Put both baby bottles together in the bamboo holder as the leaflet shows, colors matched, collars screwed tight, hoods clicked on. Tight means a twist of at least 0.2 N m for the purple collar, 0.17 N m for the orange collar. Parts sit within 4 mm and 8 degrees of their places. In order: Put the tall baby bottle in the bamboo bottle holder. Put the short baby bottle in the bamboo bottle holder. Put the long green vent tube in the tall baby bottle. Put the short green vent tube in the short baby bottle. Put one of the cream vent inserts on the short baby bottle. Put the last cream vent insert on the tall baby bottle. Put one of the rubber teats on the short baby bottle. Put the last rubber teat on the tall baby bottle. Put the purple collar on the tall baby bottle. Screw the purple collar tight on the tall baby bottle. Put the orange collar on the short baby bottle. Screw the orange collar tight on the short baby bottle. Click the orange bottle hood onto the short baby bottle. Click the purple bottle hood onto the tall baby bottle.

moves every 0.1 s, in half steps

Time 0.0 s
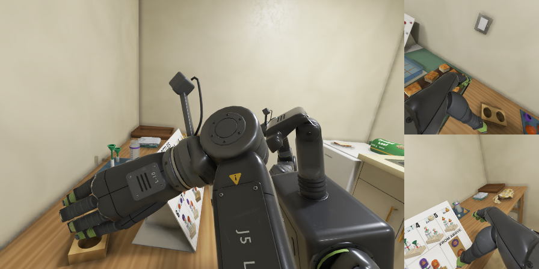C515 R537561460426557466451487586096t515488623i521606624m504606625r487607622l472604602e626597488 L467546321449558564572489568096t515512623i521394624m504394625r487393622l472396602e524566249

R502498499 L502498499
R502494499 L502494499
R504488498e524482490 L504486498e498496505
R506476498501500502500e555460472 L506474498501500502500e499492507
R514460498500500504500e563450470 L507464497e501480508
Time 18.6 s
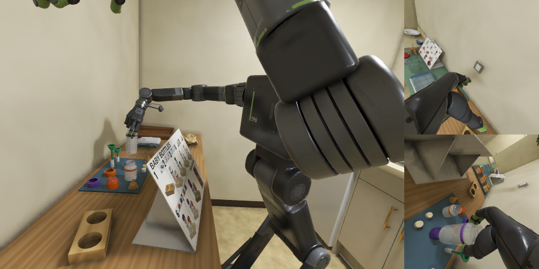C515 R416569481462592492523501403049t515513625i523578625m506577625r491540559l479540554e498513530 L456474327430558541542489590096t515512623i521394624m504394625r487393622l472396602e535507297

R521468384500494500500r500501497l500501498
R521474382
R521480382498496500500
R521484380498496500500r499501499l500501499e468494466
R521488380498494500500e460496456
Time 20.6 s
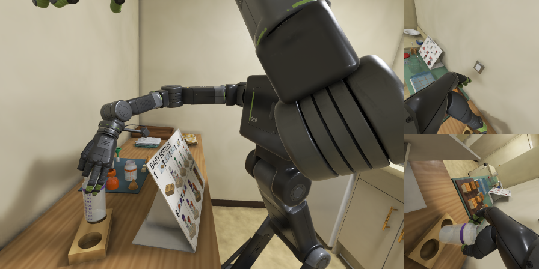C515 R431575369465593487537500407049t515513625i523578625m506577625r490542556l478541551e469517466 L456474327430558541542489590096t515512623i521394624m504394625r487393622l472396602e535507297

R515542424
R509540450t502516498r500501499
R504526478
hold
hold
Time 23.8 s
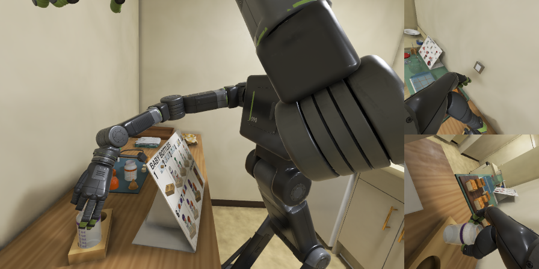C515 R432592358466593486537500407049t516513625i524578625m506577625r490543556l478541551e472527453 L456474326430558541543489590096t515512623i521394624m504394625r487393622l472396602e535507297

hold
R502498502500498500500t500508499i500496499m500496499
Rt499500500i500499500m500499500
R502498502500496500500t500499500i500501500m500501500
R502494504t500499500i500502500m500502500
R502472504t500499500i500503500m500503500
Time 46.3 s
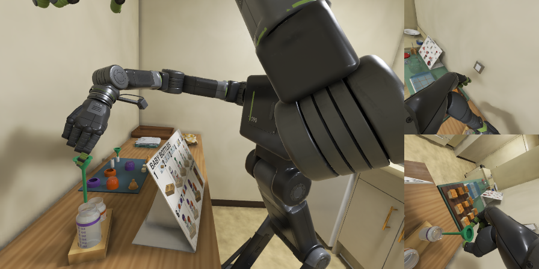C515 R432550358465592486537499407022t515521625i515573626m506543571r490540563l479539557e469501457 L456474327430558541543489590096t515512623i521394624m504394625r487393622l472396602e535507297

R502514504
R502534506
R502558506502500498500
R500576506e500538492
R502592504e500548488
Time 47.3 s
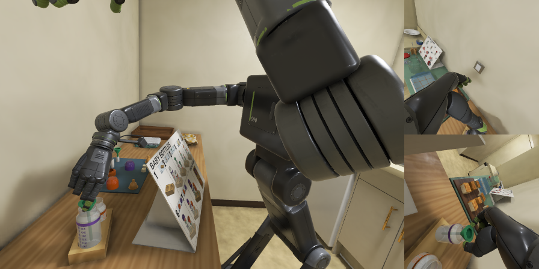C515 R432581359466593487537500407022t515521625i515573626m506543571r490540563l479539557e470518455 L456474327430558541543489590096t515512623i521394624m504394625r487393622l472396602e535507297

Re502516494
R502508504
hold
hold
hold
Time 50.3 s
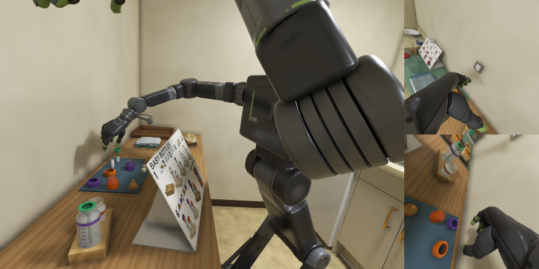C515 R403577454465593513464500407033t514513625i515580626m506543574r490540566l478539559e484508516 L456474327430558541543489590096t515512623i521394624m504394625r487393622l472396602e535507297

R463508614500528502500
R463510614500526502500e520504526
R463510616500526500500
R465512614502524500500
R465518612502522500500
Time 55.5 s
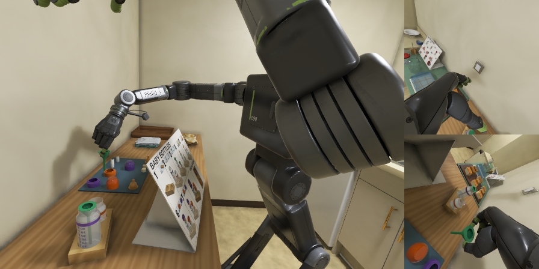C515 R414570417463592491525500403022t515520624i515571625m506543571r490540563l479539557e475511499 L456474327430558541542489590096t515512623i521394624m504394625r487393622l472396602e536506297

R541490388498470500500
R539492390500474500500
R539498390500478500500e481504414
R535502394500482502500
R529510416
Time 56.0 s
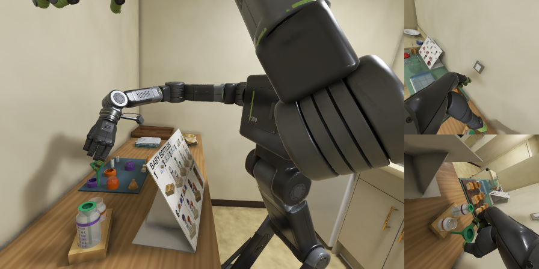C515 R422570389466592483545500411022t515520624i515571625m506543571r490540563l479539557e469513480 L456475327430558541542489590096t515512623i521394624m504394625r487393622l472396602e535507297

R521514440500496500500
R512514470
hold
R502498502
hold
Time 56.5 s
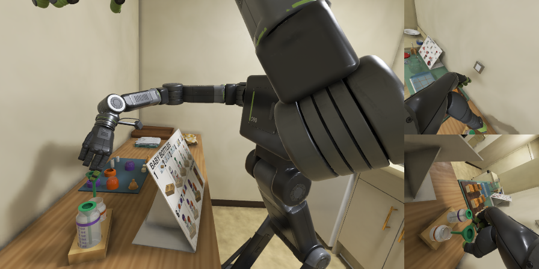C515 R425572380466593483546500411022t515520624i515571625m506543571r490540563l479539557e469514473 L456474327430558541543489590096t515512623i521394624m504394625r487393622l472396602e535507297

hold
hold
hold
R500498504
hold
hold
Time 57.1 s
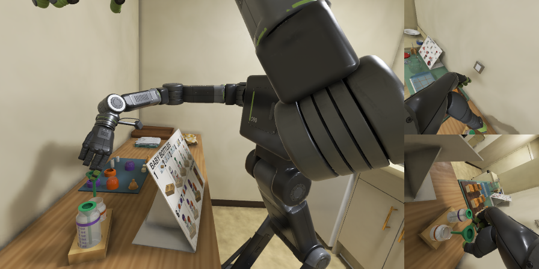C515 R424572381466592482546500411022t515520624i515571625m506543571r490540563l479539557e469514473 L456474327430558541542489590096t515512623i521394624m504394625r487393622l472396602e535507297

hold
R504514502502500500500
R504534500504500502500
R506560498506500502500e502524480
R504572498506500500500e504528476
R504576500506500500500
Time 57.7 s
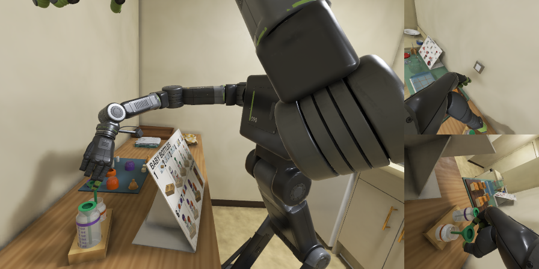C515 R425582380466593486546503412022t515520624i515571625m506543571r490540563l479539557e469518470 L456474327430558541542489590096t515512623i521394624m504394625r487393622l472396602e535507297

R502572500
R502556500
R502540502
R502518504
hold
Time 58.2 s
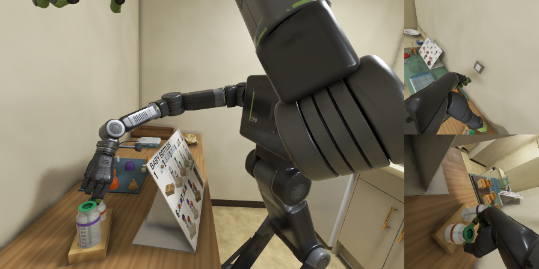C515 R425595380466593487546504412022t515520624i515572625m506543571r490540563l479539557e470525467 L456474327430558541542489590096t515512623i521394624m504394625r487393622l472396602e535507297

hold
hold
R500502502500498500500t500502500i500498500l500501499
R502502502500496500500t500501500i500499500l500500499
R502502504500496500500t500499500i500501500l500500501
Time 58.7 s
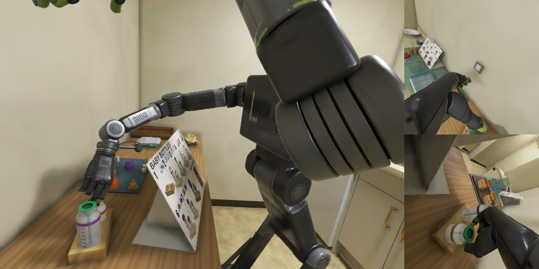C515 R425595380466593486547504412023t514520624i515572625m506543571r490540563l479540557e470526467 L456474327430558541542489590096t515512623i521394624m504394625r487393622l472396602e535507297

R502496506t500498500i500501500l500499501
R500478514500502500500t500498500i500502500
R496460528500508500500t500497500i500502500
R491454560498518500500t501495500i500506500m500500501r500500501e495462564
R487464590498526500500m500500502r500500502l500500501e501460590
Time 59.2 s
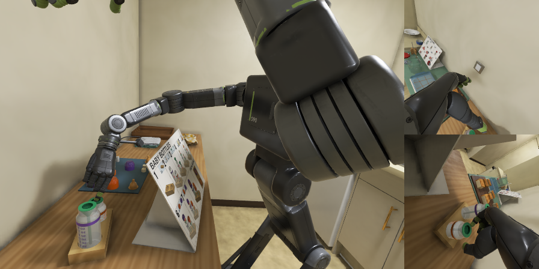C515 R424590385465593488543504410028t514516624i515576625m506543571r490540563l479539557e470522473 L456475326430558541543489590096t515512623i521394624m504394625r487393622l472396602e535507297

R485478610498534500500m500500503e509464602
R487490614498536500500r500500502l500500501e515470598
R489498612498538500500l500500501
R491502608498540500500
R493504602500540500500m500500501
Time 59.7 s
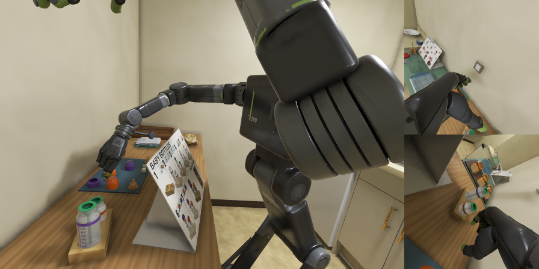C515 R421587410463593496518503402033t515513624i515580625m506543574r491540565l478539559e474514497 L456474327430558541543489590096t515512623i521394624m504394625r487393622l472396602e535507297

R495506598500540500500e527474566
R499508598498540500500e529472562
R501510598498540500500
R505510598498540500500
R507514596500540498500
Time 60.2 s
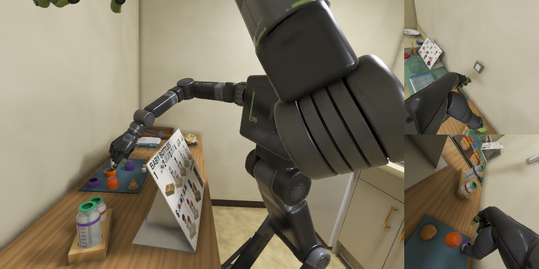C515 R421590437463593508481502402033t515513624i515580625m506543574r491540566l478539559e482509513 L456474327430558541543489590096t515512623i521394624m504394625r487393622l472396602e535507297

R511514598498540498500
R513516598498540500500
R517518604500542500500
R519520604500540500500
R521522608500538500500
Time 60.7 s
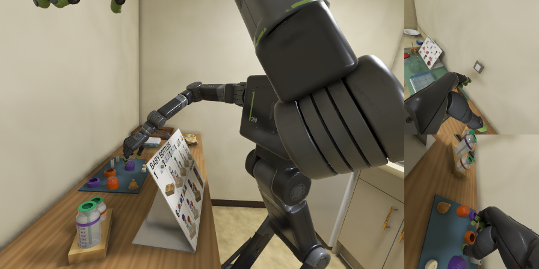C515 R424595461469593519450501414033t515513624i515580625m506543574r491540566l478539559e494513527 L456474327430558541543489590096t515512623i521394624m504394625r487393622l472396602e535507297

R523526608500536500500
R525532606500532500500
R527534600500526500500
R523536580500516500500
R517534556
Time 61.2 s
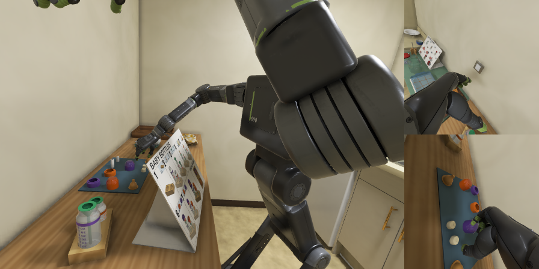C515 R431603486474593525430500428033t515513624i515580625m506543574r491540566l478539559e507514537 L456474327430558541542489590096t515512623i521394624m504394625r487393622l472396602e535507297

R510522524
hold
R502498498
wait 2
R502496500
R502498500t500503500i500497500
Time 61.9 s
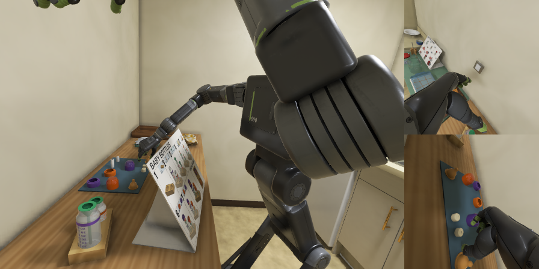C515 R432606489474593526430500428033t515513624i515580625m506543574r491540566l478539559e508515537 L456474327430558541542489590096t515512623i521394624m504394625r487393622l472396602e535507297

R500502498500500502500t500505500i500495500
R500508494i500495500
R502518494t500504500i500495500
R502526496t500504500i500496500
R502534498
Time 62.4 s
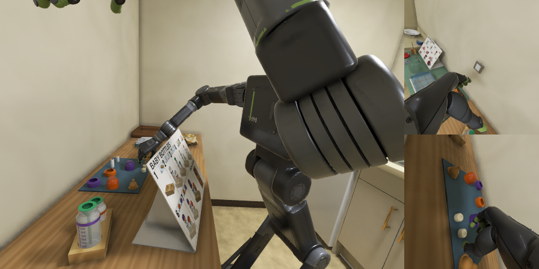C515 R431610489474593526430500428023t515520624i515573625m506543574r491540566l478539559e507517536 L456474327430558541542489590096t515512623i521394624m504394625r487393622l472396602e535507297

R502532500i500497500m500500499
R502522500i500499500m500501500
Rt500502500i500497500m500500499
R502498498t500501500i500500499m500500501
Ri500501500
Ri500501500
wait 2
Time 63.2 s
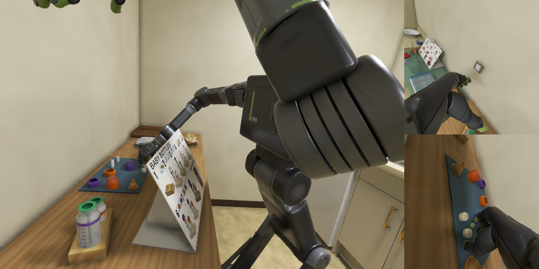C515 R431614489474593526430500428020t515522624i515572625m506543574r491540566l478539559e505519535 L456474327430558541542489590096t515512623i521394624m504394625r487393622l472396602e535507297

R502496498
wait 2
R502498498500498500500t500505500i500495500
Rt500511500i500489500
R502496500500496500500t500511500i501488500
R504496500500496500500t500503499i500496499m500500499
R504496500500496500500t500503499i500497499m500500497r500501498l501501498
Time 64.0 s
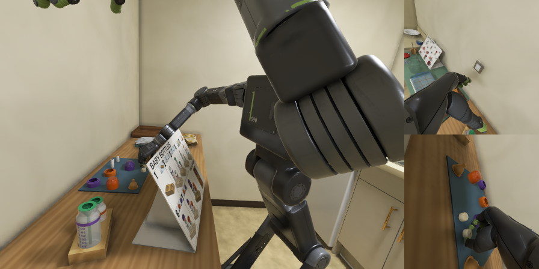C515 R431614489473593525432500427010t515529625i515564626m506543574r491540566l478539559e505519535 L456474327430558541542489590096t515512623i521394624m504394625r487393622l472396602e535507297

R502494498500496500500r500500497
R500474492500494502500t501506499i501495499m500500497l501500497e496482500
R496452478500492502500m500500497r499500497l500500498e498476502
R489436448500488500500e486470494
R483436418500482498500e470478480
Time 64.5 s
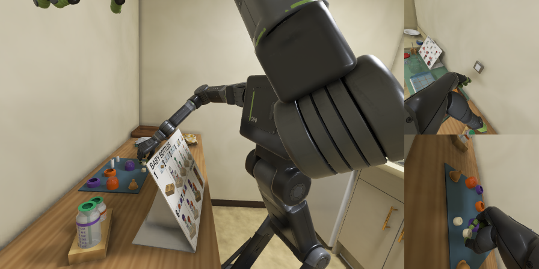C515 R430609486471593523435499424010t515529624i516564626m506543570r490540562l479539556e504515535 L456474327430558541542489590096t515512623i521394624m504394625r487393622l472396602e535507297

R477440396500476500500
R477450390500472500500
R479458388500470500500
R481460384500468500500
R485464384500468500500
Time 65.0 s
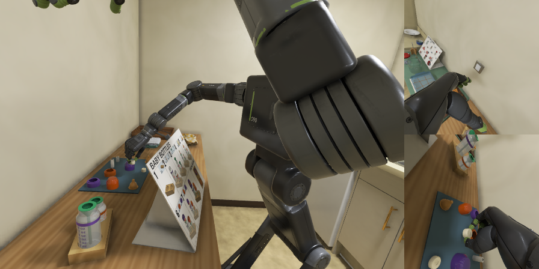C515 R424596459467593516455500411009t515529624i516564626m506543569r490540561l479539556e492510525 L456474327430558541542489590096t515512623i521394624m504394625r487393622l472396602e535507297

R487464382500466500500
R491468384500466500500
R495470380498464502500e449486423
R499474380498466502500
R503476382500466500500
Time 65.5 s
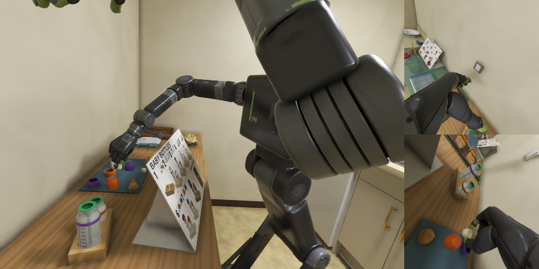C515 R420589430464593506483499402009t515529624i516564626m506543569r490540561l479539556e479506507 L456474327430558541542489590096t515512623i521394624m504394625r487393622l472396602e535507297

R507478382500468500500
R511480382500468500500
R515484380498472500500e473518418
R517486380500474500500
R519490382500476502500
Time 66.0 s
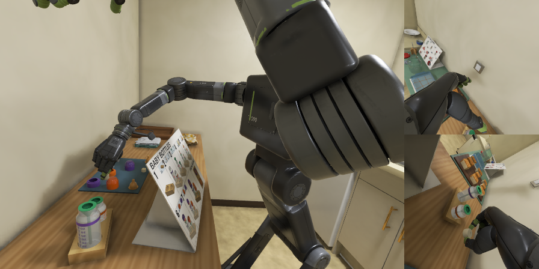C515 R422585400464593497508500400009t515529624i516564626m506543569r490540561l479539556e471509488 L456474327430558541542489590096t515512623i521394624m504394625r487393622l472396602e535507297

R521496388500480502500
R519508410498488500500
R513516436e495512436
R508512468e498504462
Re498502482
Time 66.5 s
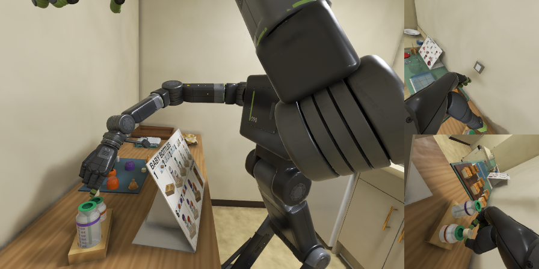C515 R425587380465593493517499402009t515529624i516564626m506543569r490540561l479539556e468513471 L456475326430558541542489590096t515512623i521394624m504394625r487393622l472396602e535507297

R502498502
hold
hold
hold
hold
R502500504
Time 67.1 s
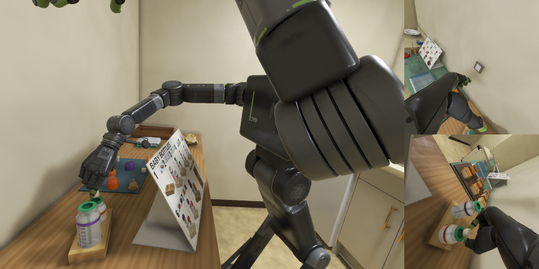C515 R425587380464593493517499401009t515529624i516564626m506543569r490540561l479539556e468514471 L456474327430558541542489590096t515512623i521394624m504394625r487393622l472396602e535507297

hold
hold
hold
hold
R502508502
R504518502502500502500
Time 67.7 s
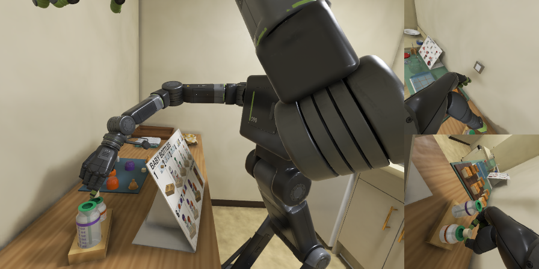C515 R425589380464593493517499401009t515529624i516564626m506543569r490540561l479539556e468514471 L456474327430558541543489590096t515512623i521394624m504394625r487393622l472396602e535507297

R504524502
R502518500
R500510502
R500502502
hold
hold
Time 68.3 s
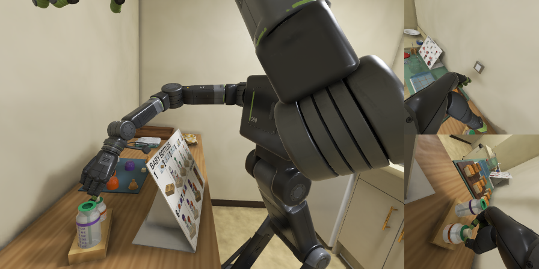C515 R424592380464593494517500401009t515529624i516564626m506543569r490540561l479539556e469516470 L456474327430558541542489590096t515512623i521394624m504394625r487393622l472396602e535507297

hold
Rt501503500i500497500
R502498502500498500500t500499500i500499500
R502498502500496500500i500501500
R502496506500496500500t500498500i500502500
R502482518500496500500t500498500i500503500
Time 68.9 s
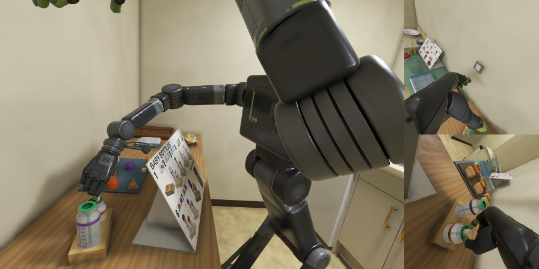C515 R425592381464593493519500402012t515527625i516566626m506543569r490540561l479539556e469517471 L456474327430558541542489590096t515512623i521394624m504394625r487393622l472396602e535507297

R504468536500496500500t500497500i500503500
R507468568498492500500t500495500i500505500m500500502r500500502l500500502
R509482598500490500500e513496592
R509494618500488500500m500500502r500500502e521504604
R509500624500486498500m500500502r500500502l500500502e527510602
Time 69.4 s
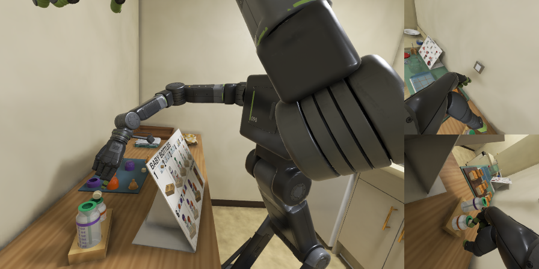C515 R426587397464593491525500403020t515522625i516572626m506543571r490540563l478539557e471515488 L456474327430558541543489590096t515512623i521394624m504394625r487393622l472396602e535506297

R509508622500486498500m500500502r500500502e531518594
R509510620500484498500m500500502r500500502e535518586
R511510618500484500500m500500502l501500501
R511514620500484500500
R511516620502484500500
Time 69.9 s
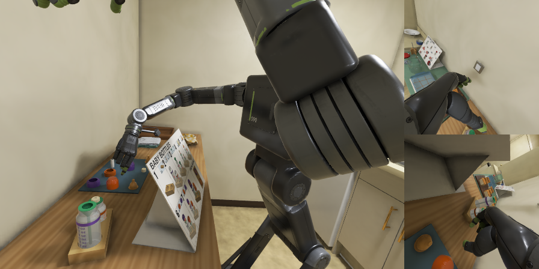C515 R429590426466593486537500407020t515522625i516572626m506543574r490540566l479539559e481519510 L456474327430558541543489590096t515512623i521394624m504394625r487393622l472396602e535507297

R509518618502482498500
R509520618502484498500e537506550
R509522618500484498500e534502544
R509524618500486500500
R509526614500486500500
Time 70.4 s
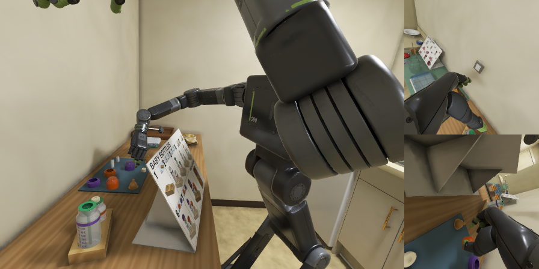C515 R431595455469593482549499413020t515522625i516572626m506543574r490540566l479539559e491521522 L456474327430558541543489590096t515512623i521394624m504394625r487393622l472396602e535507297

R509532612502488500500
R509534602502490500500
R509538582
R507536556500498500500
R504522528
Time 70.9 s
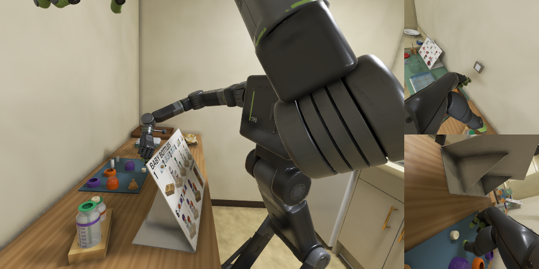C515 R434604477470593480555500417020t515522625i516572626m506543574r490540566l479539559e496524527 L456474327430558541542489590096t515512623i521394624m504394625r487393622l472396602e535507297

hold
hold
hold
hold
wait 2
R502498498
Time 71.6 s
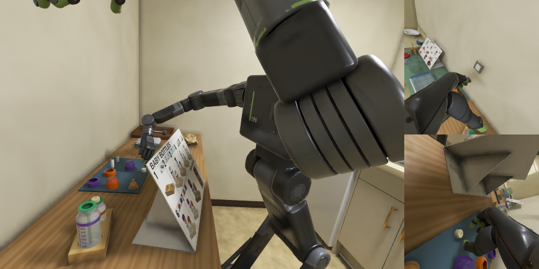C515 R434605478470593480555500417020t515522625i516572626m506543574r490540566l479539559e496524527 L456474327430558541542489590096t515512623i521394624m504394625r487393622l472396602e535507297

R502496496
hold
hold
hold
R502510500
R502522498e492506490
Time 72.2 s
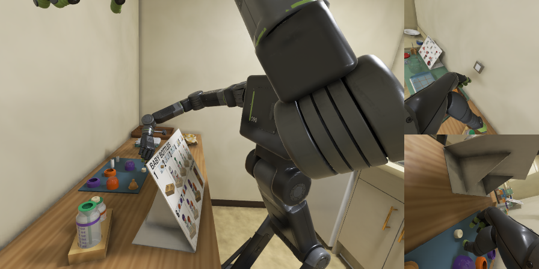C515 R433606478470593480555500417020t515522625i516572626m506543574r490540566l479539559e496524527 L456474327430558541542489590096t515512623i521394624m504394625r487393622l472396602e535507297

R502532498
R500534496502500500500
R500534498
R502524498
R502512500
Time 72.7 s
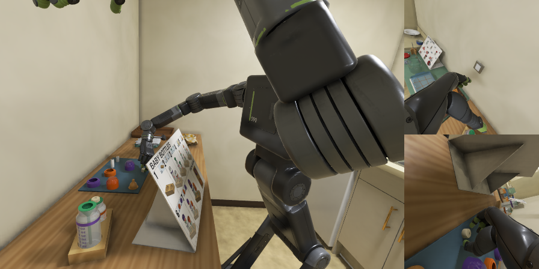C515 R433614478470593480555500417020t515522625i516572626m506543574r490540566l479539559e494528523 L456474327430558541542489590096t515512623i521394624m504394625r487393622l472396602e535507297

R502502500
hold
hold
hold
Rt500503500i500495499
R502498498500502500500t500509500i500489500
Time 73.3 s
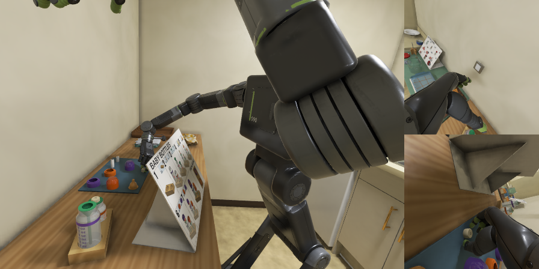C515 R433615478470593481555500417019t515523625i516571626m506543574r490540566l479539559e494528523 L456474327430558541542489590096t515512623i521394624m504394625r487393622l472396602e535507297

R502498498500504500500t500505500i500494500
R504498500500504500500t500505499i500495499m500500498r500500499l500500499
R504496500500504500500t500505499i500495498m500500497r500500497l500500497
R502494498t500506499i500494499m500500497
R502476488500502500500i500495499m500500497r500500497l501500497
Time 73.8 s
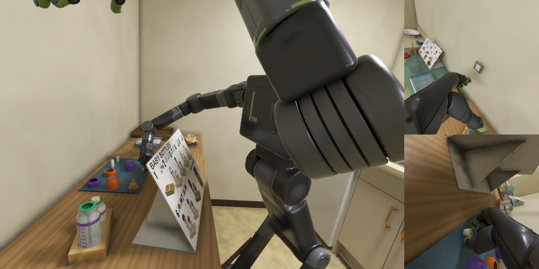C515 R433614478470594481553500415010t515528624i515564625m506543572r490540563l478539557e494528524 L456474327430558541542489590096t515512623i521394624m504394625r487393622l472396602e535507297

R502456472500502500500m500500497r500501498
R503442442500504500500r500501498l500501499
R503442412e488474494
R503444394500504502500e478478484
R503448388500504502500e476482478
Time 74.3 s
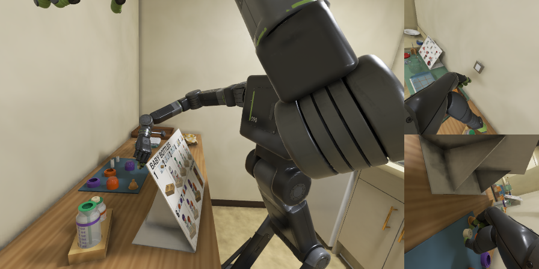C515 R433602460469593482550500414010t515528625i515563626m507543569r490541561l478540555e493523524 L456474327430558541542489590096t515512623i521394624m504394625r487393622l472396602e535507297

R505452386500504500500e472488470
R503452386498506500500e466488462
R503454384498506500500e461488454
R505458386500506500500e461488450
R505458382500506500500e459486442
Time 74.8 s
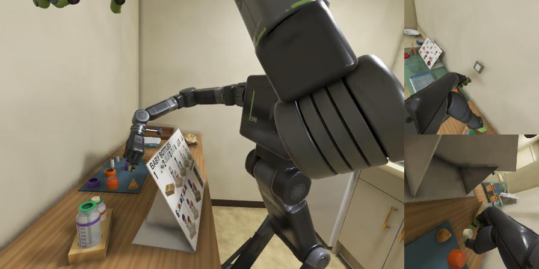C515 R433592433469594484546500411010t515528625i515563626m507543569r490541561l478540555e484520515 L456474327430558541542489590096t515512623i521394624m504394625r487393622l472396602e535507297

R505460384500506500500e457484434
R503460382498506500500e457482426
R505462382
R505462382500506502500
R505464384500506502500
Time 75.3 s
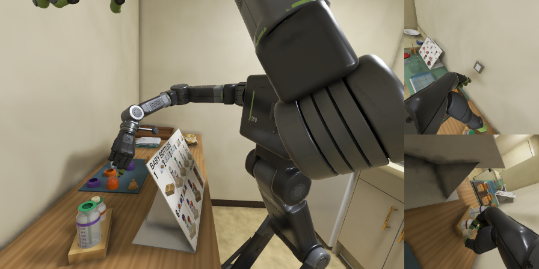C515 R432583404468594485542500409010t515528625i515563626m507543569r490541561l478540555e474516497 L456474327430558541542489590096t515512623i521394624m504394625r487393622l472396602e535507297

R505466384500506500500e471482406
R503468384498504500500e475480400
R503470382498504500500
R503472384500504502500
R505476384500504502500
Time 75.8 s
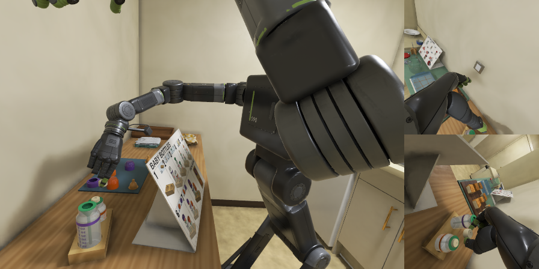C515 R432576376467594487539500408010t515528625i515563626m507543569r490541561l478540555e468512474 L456475327430558541542489590096t515512623i521394624m504394625r487393622l472396602e535507297

R505482390500504502500e503494394
R505496410
R503504436
R502508468
hold
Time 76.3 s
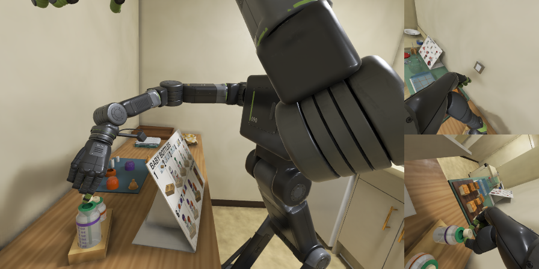C515 R432576358467594487537501407010t515528625i515563626m507543569r490541561l478540555e469513454 L456475326430558541542488590096t515512623i521394624m504394625r487393622l472396602e535507297

hold
hold
hold
hold
hold
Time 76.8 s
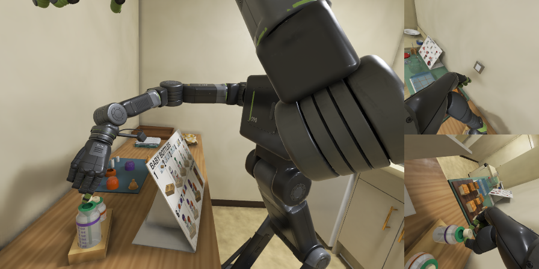C515 R432576358467593487537500407010t515528625i515563626m507543569r490541561l478540555e469513454 L456474327430558541543489590096t515512623i521394624m504394625r487393622l472396602e535507297

R502498504
hold
hold
hold
R500508504
R500518506
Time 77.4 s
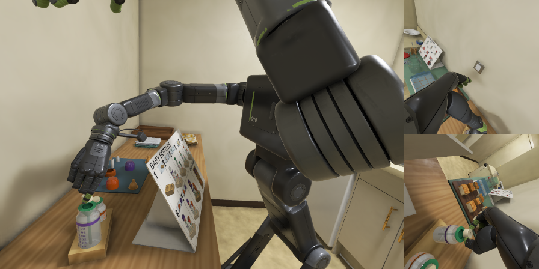C515 R432577359467593487537500407010t515528625i515563626m507543569r490541561l478540555e469513454 L456474326430558541542489590096t515512623i521394624m504394625r487393622l472396602e535507297

R500524506
R500518504
R500510502
hold
hold
